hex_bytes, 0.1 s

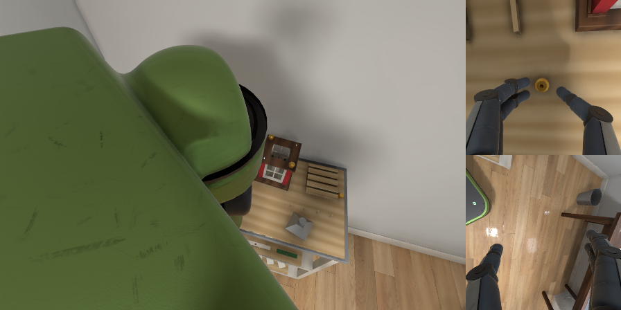R 406 887 -249, 43 90 2, 90 -43 3, 126, tips 0 -75 146, 12 74 147, -12 74 147. L 19 944 464, 3 96 26, 89 10 -44, 40, tips 0 29 145, 12 -28 146, -12 -28 147. Base. Head 68 55. Camera 998, 0 81 58, 100 0 0

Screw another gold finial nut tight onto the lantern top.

8008008008008008000008008008008008008008008008008127F88177C86DF821AEB800800800800800800800800800800800800800800
